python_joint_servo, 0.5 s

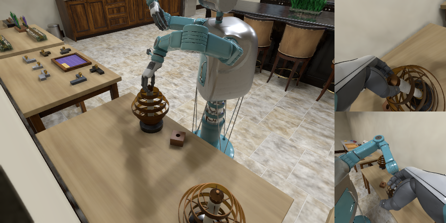R joints 96 22 -44 92 118 -93 24, 371 -21 1254, -54 20 -82, 34 94 0, 46, tips 15 16 125, 21 77 126, 4 77 126. L joints 131 40 -125 122 78 -92 133, 466 256 1019, 0 0 -100, -56 -83 0, 31, tips 15 -22 124, 21 -69 126, 4 -67 125. Torso joints 292. Base. Camera 429 1140 1542, -5 -79 -61, -100 6 1
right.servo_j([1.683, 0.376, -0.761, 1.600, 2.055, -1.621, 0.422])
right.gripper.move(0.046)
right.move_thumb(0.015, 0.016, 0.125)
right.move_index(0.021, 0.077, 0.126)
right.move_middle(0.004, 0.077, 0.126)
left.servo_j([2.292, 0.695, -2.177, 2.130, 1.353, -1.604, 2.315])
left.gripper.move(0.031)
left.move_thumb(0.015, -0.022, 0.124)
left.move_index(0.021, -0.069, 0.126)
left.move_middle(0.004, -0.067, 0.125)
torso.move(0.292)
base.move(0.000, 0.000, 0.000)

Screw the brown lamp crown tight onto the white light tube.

right.servo_j([1.687, 0.376, -0.759, 1.599, 2.057, -1.624, 0.424])
right.gripper.move(0.047)
left.servo_j([2.295, 1.099, -2.155, 2.284, 1.099, -1.129, 1.311])
left.gripper.move(0.016)
left.move_thumb(0.018, -0.052, 0.115)
left.move_index(0.020, -0.048, 0.119)
left.move_middle(0.004, -0.057, 0.121)
torso.move(0.291)
